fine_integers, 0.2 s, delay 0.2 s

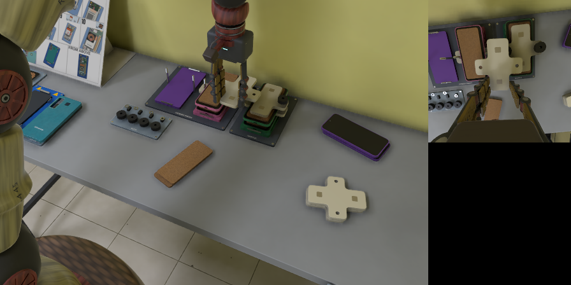R 659 56 108, 0 -1 -100, 8 -100 1, 47. Base. Camera 23 -338 744, 56 39 -73, 56 -83 -2
65886,5584,10807,31288,1192,-77,4701,0,0,0

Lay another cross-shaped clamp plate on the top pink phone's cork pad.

68331,12750,10078,31263,2260,28,4332,2,2,1
